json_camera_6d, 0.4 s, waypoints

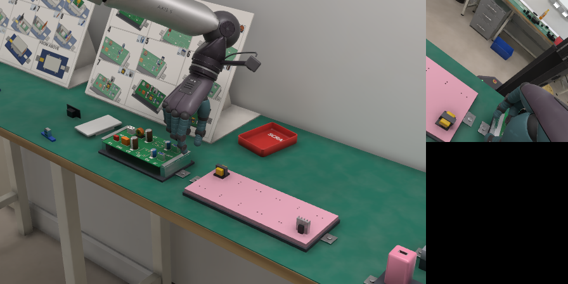R -45 4 1361, -1 88 47, -63 36 -69, 15, tips 15 26 125, 15 67 126, 6 44 74, -10 41 66, -21 39 60. Camera 726, 0 -88 -48
{"arm": {"position": [-0.045, 0.004, 1.361], "rotation": [0.777, 0.301, -0.553, -0.629, 0.362, -0.688], "gripper": 0.015, "thumb": [0.015, 0.026, 0.125], "index": [0.015, 0.067, 0.126], "middle": [0.006, 0.044, 0.074], "ring": [-0.010, 0.041, 0.066], "little": [-0.021, 0.039, 0.060]}}

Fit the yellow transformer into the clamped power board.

{"arm": {"position": [0.016, 0.022, 1.339], "rotation": [0.783, 0.293, -0.548, -0.622, 0.363, -0.694], "gripper": 0.014, "thumb": [0.015, 0.026, 0.125], "index": [0.015, 0.067, 0.126], "middle": [0.006, 0.044, 0.074], "ring": [-0.010, 0.041, 0.064], "little": [-0.021, 0.039, 0.058]}}
